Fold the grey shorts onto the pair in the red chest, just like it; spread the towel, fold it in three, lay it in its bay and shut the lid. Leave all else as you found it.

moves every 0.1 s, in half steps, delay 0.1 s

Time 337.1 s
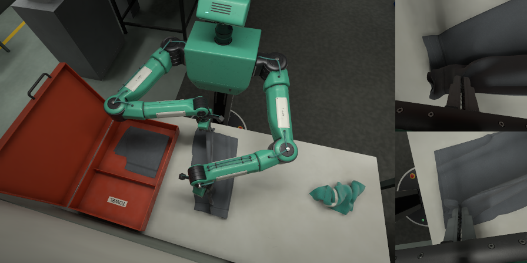C563 R512743375521598494475499403003e408684375 L508755297519598492542499591004e587700329

hold
R503498501500500500500 L503498501
L501498502
hold
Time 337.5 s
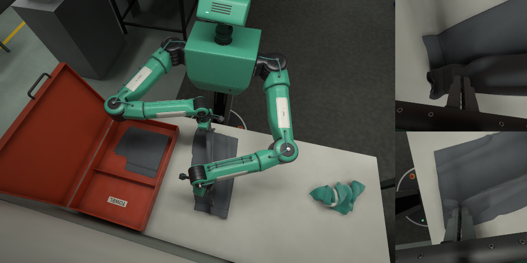C563 R512743374521598494475499403003e408684375 L508755297519598492542500591004e587700329

R500498504
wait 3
R500500504499500498500 L499498503499500496500
R500500504500500494500 L498500501497500493500
R498500505497500488500 L498500501494500490500
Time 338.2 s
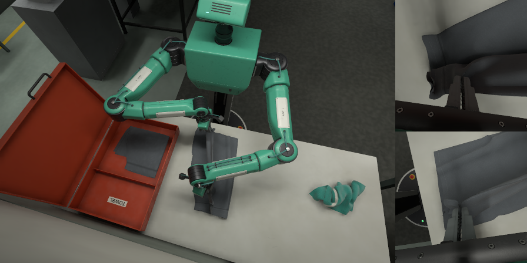C563 R512743374523597493475499403003e407685376 L508755297521597491542499591004e585699329

R496500506496500484500 L496500501492500486500
R496502506495500483500 L494500502489500483500
R496504506496500478500 L494500502488502479500
R496508506495500476500 L494502502489502477500e451480502
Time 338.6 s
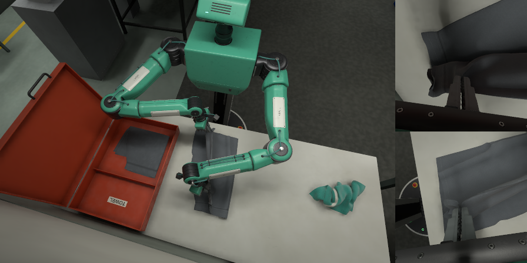C563 R511744375533594490475499403003e402689381 L507756297532594486542500591004e581699329

R496508506495500476500 L494504502489500477500e447468501
R497508508495500476500 L496504501487500477500e445462502
R497508508495500476500 L496504501487502477500e446468506
R494510507495500476500 L496504501489502478500e445476508
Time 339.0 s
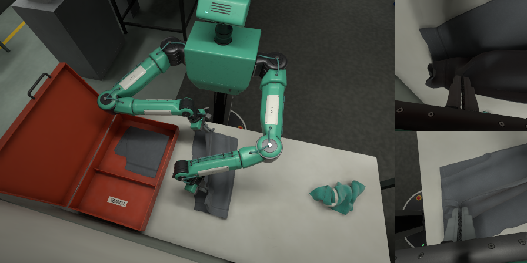C563 R510746375549586486475499403003e392696391 L506757297548585478542500591004e570692329

R494510507495500476500 L496506501489500478500
R494510507495500476500 L494506502489500477500
R496512506493500477500 L494506502489502477500
R495512508493500477500 L494506502487502477500
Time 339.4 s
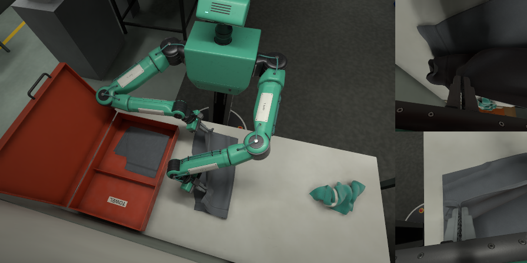C563 R508749376565574482474499403003e382704407 L504759298563572471543499590004e556690332

R495512508495498476500 L494508502488502479500
R494514507496498480500 L494508502490502480500
R494516507497500486500 L494508500492502484500
R492518507 L492510501494500490500e462510519
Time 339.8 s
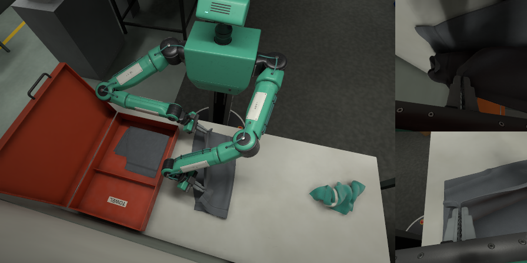C563 R506752376574564480475500403003e379707416 L502761298572561466543500590004e549693335

R488522509501500502500 L493514503496500495500
R488526509502500506500 L491516504497502497500
R488526509503498507500e497494503 L491516504499502496500
R488528509503498507500e496494501 L491518504
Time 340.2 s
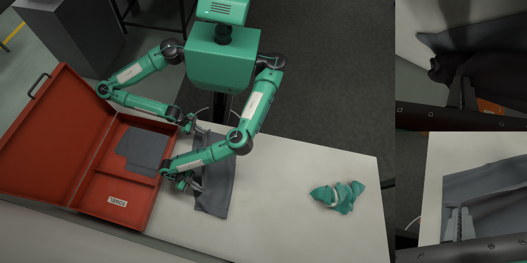C563 R503758377573565481475500403003e377708420 L499764299575555464543500590004e541696339

R487530510502500506500e496496506 L491520504499500498500
R487532510502500506500e497502510 L491522504497500497500
R487532510502500506500e499504509 L491520504497502497500
R487536511502500506500 L491522504499502496500
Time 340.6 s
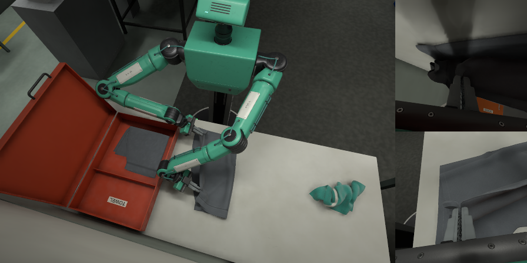C563 R499764378571568481474500403003e376709422 L497769300576553463543500590004e536700343

R487536511502498506500 L493522503499500496500
R488530509502498506500 L493520503
R490526508502500506500 L494518502497502499500
R495520508 L496514501
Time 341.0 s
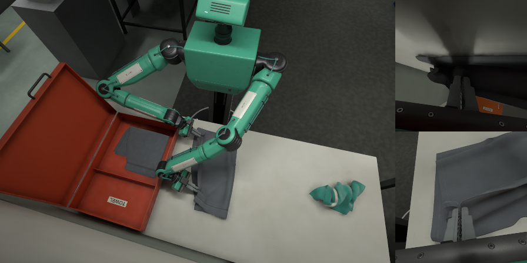C563 R496771379568571482474500403003e376710424 L495774300578551463543500590004e532705347

R497514508501500504500 L498510501499502498500
R500508506
hold
R502500506
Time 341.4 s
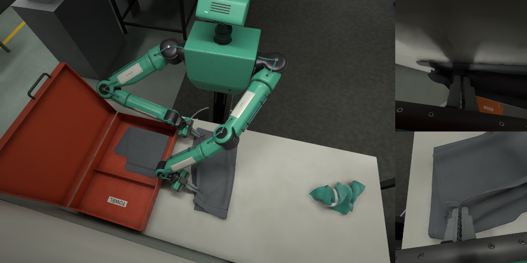C563 R496773380567572482474499403003e376711424 L494775300578550462543500590004e530707349

hold
hold
R498498507503498501500 L503498501
R493496509503498503500 L498498501
R492494512502498506500 L496498501
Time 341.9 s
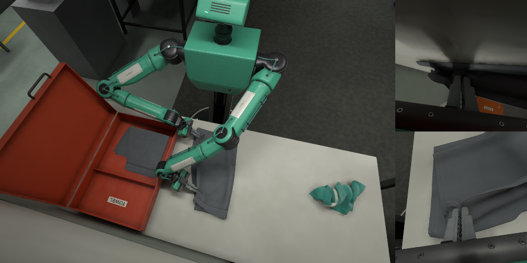C563 R495773380566573482474500403003e376710425 L493775300578550462543500590004e530707349

R492494512502498506500 L498498501
R491496510504498505500 L498498501501500502500
R491496510504498505500
L500498500
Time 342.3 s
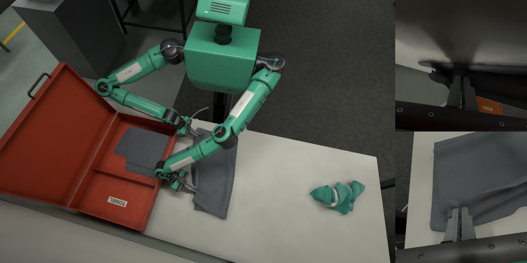C563 R493772381564575484475500403003e375709425 L492775301578550463543500590004e528707350

R501498508 L502498499
hold
hold
R503500507502498499540 L504498499500502500540
R503500507502498499540 L504498499500502500540
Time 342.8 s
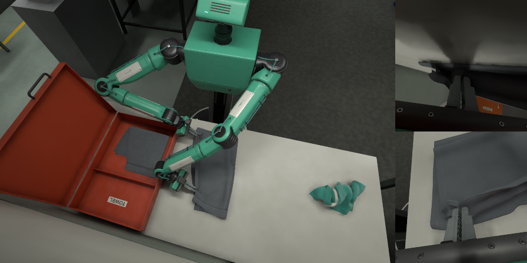C563 R492772381564575484475500403006e375708426 L492775301578550463543500590013e528707350

R502498506501500502540 L504500499500502500540
R501498502501500502528 L503500503501500502521
L503498503
L503498501500500500500
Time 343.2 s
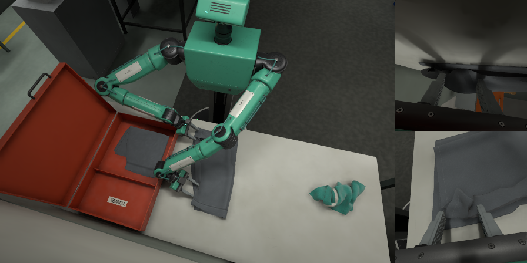C563 R492772382564576485476501403055e375708426 L492775300578551463543500590055e528707350

hold
L503498503
hold
hold
